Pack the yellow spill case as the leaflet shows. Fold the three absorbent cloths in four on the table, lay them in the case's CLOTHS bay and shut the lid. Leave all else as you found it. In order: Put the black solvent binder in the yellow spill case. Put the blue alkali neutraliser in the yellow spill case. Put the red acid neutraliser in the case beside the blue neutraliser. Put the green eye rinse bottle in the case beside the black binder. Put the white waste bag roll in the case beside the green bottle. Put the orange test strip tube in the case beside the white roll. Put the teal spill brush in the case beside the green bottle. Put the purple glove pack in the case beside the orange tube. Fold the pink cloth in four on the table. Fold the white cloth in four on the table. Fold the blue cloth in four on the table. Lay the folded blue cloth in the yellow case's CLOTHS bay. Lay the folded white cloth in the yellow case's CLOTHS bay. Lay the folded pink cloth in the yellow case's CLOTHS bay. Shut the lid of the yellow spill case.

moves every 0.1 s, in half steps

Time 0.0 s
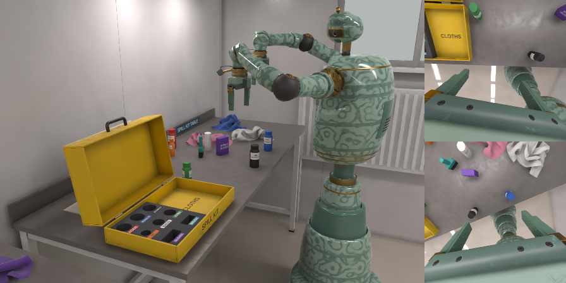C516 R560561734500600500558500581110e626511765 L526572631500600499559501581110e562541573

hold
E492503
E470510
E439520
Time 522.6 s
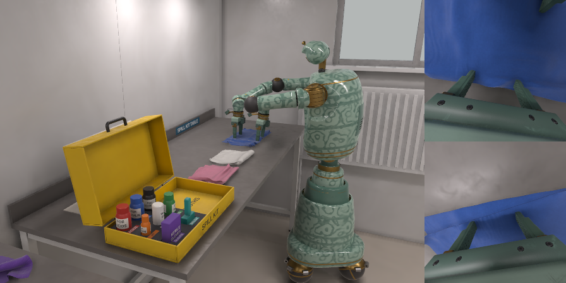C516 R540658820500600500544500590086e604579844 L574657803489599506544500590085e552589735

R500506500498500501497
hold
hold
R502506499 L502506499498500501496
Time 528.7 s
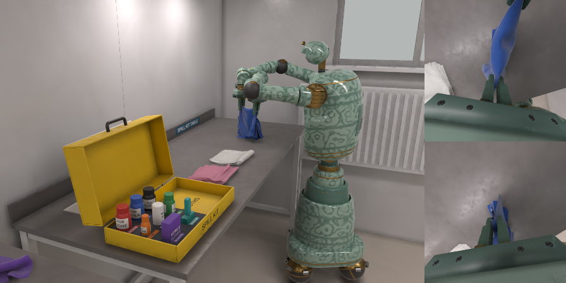C516 R546616824496600501586503551010e612551855 L564616793490599511586503551007e550567718

R503490505501526506500 L472490493501526506500
R504490505501526506500 L472490493501526506500
R504490505501528506500 L472492493500526509500
R504492503501526506500 L472492493500526509500e499520485
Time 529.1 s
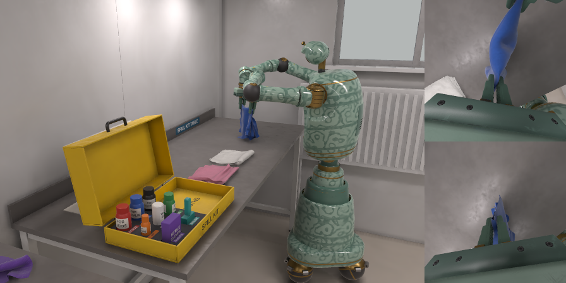C516 R546615826492600503594507532010e614549857 L557614792487598513594508533007e549570714

R504490503502526508500 L470492493501526506500
R504490505502526508500 L472492493501526506500
R504492505499526507500 L472490493501526506500
R503492505499526507500 L469492495502528508500
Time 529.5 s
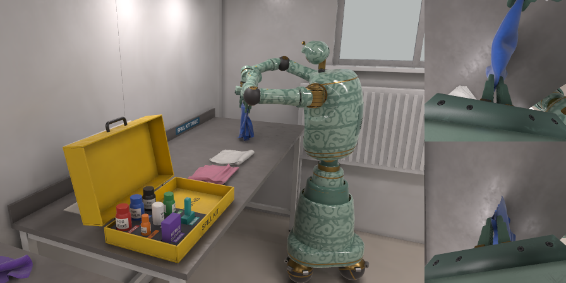C516 R547613826487599505598512513010e616547859 L551613790486598517598512513007e549573711

R501492506501526506500 L468494498502526508500
R498496505502526508500 L469496500500524509500
R497498504499524512500 L465496501499524512500
R493498504498522514500 L462498505499524516500
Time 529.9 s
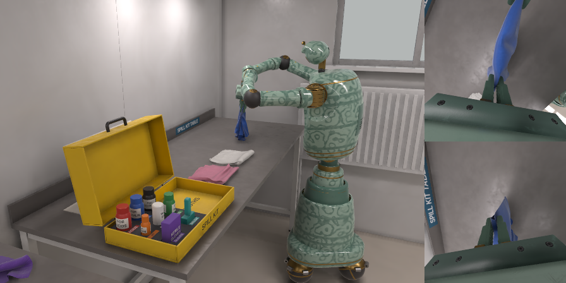C516 R546612828482598508598519494010e617546860 L543612790483596520598519494007e550577709

R493500504501522515500 L461502508499524516500
R490502503501524515500 L461502510501524515500
R490504503499524516500 L461502510501522515500
R491504504498522514500 L461502510499522516500
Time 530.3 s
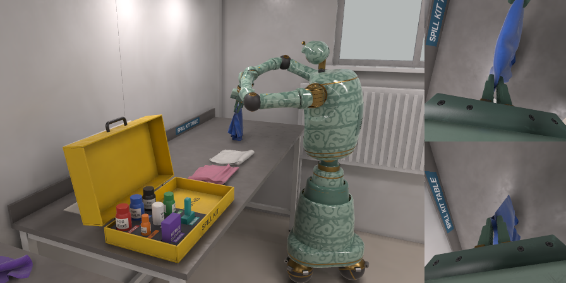C516 R544613828472595512593530477010e618545862 L534612793476594523593530477007e550581710

R489502505500522513500 L461502510499522516500
R491502504500520513500 L465502510500520513500
R492502502500516513500 L470502508502516513500
R496500502500512509500 L478502506501512511500
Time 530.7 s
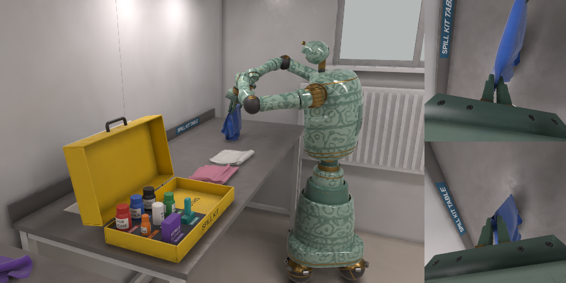C516 R542613829465592516585539463010e618546862 L526613795470592527585538464007e550585711

R498500501500508504500 L485500505501510506500
hold
R500500500501502502500
hold
